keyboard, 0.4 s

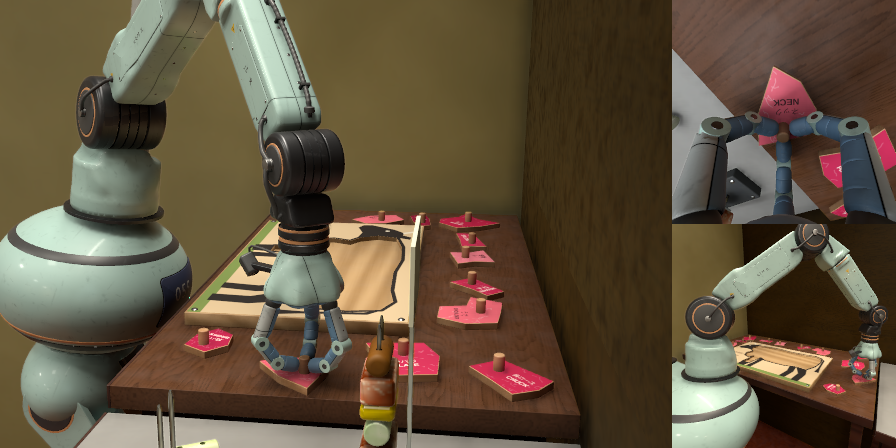R -37 408 928, 0 100 0, 93 0 37, 15, tips 0 -15 133, 14 8 133, -14 8 133. Base. Camera 424, 0 24 97, 100 0 0

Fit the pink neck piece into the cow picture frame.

> x15 thumb 0 5 -4 index -7 -4 -5 middle 7 -5 -5
